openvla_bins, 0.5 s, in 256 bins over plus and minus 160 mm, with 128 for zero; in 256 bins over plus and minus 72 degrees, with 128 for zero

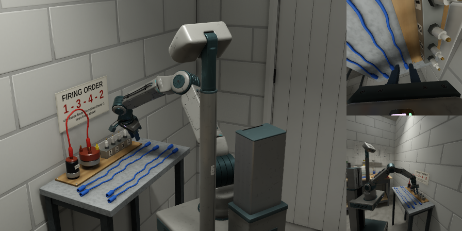R -186 104 2013, 22 67 71, -74 -36 57, 25. Base. Camera 850, -2 -94 -33

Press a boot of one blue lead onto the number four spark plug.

147 127 158 134 118 99 58 128 128 128
